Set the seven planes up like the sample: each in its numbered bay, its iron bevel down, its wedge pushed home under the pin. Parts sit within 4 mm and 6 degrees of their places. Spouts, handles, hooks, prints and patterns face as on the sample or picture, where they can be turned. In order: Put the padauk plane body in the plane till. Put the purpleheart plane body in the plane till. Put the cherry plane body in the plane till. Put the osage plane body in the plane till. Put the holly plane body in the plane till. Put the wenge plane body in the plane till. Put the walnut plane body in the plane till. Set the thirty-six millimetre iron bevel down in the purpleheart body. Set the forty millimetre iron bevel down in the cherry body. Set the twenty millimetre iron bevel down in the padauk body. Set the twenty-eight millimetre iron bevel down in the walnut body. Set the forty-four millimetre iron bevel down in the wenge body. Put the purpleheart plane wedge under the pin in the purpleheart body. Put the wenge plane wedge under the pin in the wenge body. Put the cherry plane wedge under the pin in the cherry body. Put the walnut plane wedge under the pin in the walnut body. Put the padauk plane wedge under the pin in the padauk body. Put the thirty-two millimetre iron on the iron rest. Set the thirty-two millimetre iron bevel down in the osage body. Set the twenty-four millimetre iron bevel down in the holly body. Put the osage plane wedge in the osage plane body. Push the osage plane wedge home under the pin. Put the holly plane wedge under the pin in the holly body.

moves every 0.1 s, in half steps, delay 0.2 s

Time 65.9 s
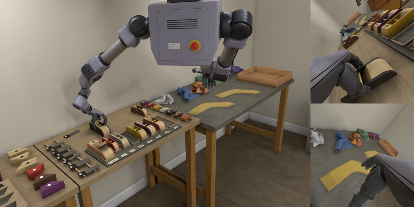C522 R577669709494600496539506592096t515488623i526605624m505606625r484606622l460602603e578608607 L396699654500600500426500433051t513486624i523421625m505420625r488459557l473462553e410592597

L497416503489526488500
L497412503485528487500t509445477r500499500l500499499
L498410504485530487500
L498410504484530488500
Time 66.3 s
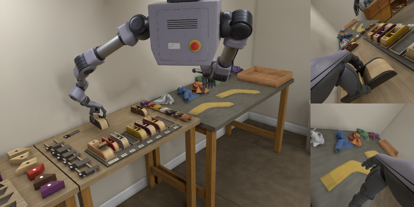C522 R577669709494600496539506592096t515488623i526605624m505606625r484606622l460602603e578608607 L395685653505600494418501443051t513486624i523421625m505420625r488458556l472461552e403580598

L497422503486526491500
L497440503489520494500
L500464500492514494500
hold
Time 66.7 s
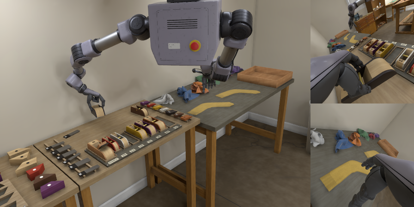C522 R577669709494600496539506592096t515488623i526605624m505606625r484606622l460602603e578608607 L395666654510598482408502462051t515487625i523421625m505420625r488457556l472460551e399569604

hold
hold
L499498501
hold
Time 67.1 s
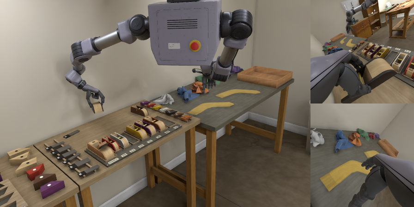C522 R577669709494600496539506592096t515488623i526605624m505606625r484606622l460602603e578608607 L395662654511597478405503468051t515487625i523421625m505420625r488457556l472460551e399568606

B500499499
B503491491
B508478478
L507500502500500500500 B513463464
B515455457
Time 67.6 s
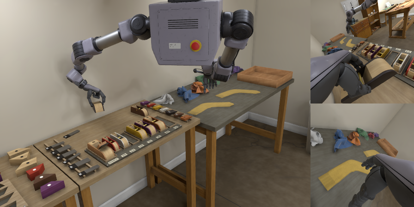C522 R581669708494600496541506591096t515488623i526605624m505606625r484606622l460602603e580608607 L399661656511597477405503469051t515487625i523421625m505420625r488457556l472460551e401568607

B516454456
B513462464
L496498501 B508476477
hold
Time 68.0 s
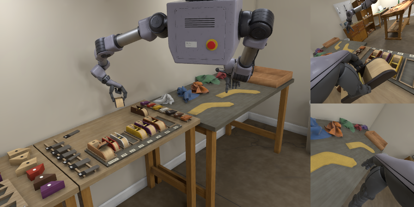C522 R625669700494600497553506585096t515488623i526605624m505606625r484606622l460602603e609608599 L436662673508597476402503482051t515487625i523421625m505420625r488457556l472460551e432568625

hold
hold
hold
hold
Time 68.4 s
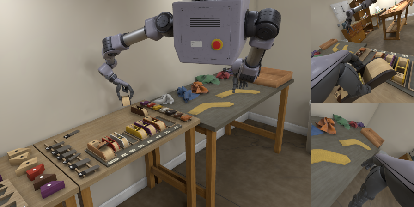C522 R628669699493600497554506584096t515488623i526605624m505606625r484606622l460602603e612608598 L439661674507597476401503484051t515487625i523421625m505420625r488457556l472460551e435568626

hold
L503508492494502508500
L508516482487504515500
L514514479484508521500
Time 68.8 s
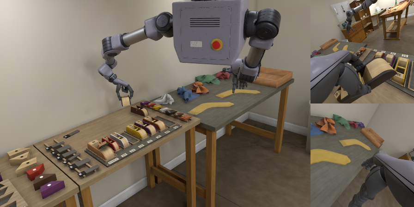C522 R628669699494600497554506584096t515488623i526605624m505606625r484606622l460602603e612608598 L439662673504597474401500484051t515487625i523421625m505420625r488457556l472460551e435568626

L516506482483512529500
L517500489486514532500
L522498494489514532500
L527498497494512535500
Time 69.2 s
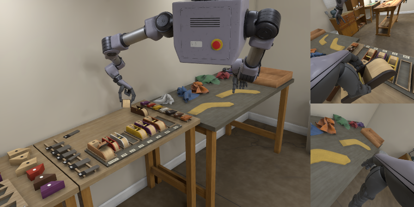C522 R628669699494600497554506584096t515488623i526605624m505606625r484606622l460602603e612608598 L441664669486592464402482492051t515487625i523421625m505420625r488457556l472460551e434567625

L537498502503510536500
L548500508511506533500
L560502513519504529500
L576504512529498520500
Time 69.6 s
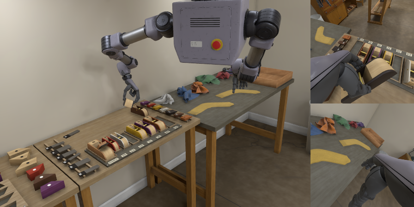C522 R628669699494600497554506584096t515488623i526605624m505606625r484606622l460602603e612608598 L447664669459584465410457500051t515487625i523421625m505420625r488457556l472460551e434566625

L584506512535494511500
L583508514535488500500
L583512511534484490500
L573512509530482486500
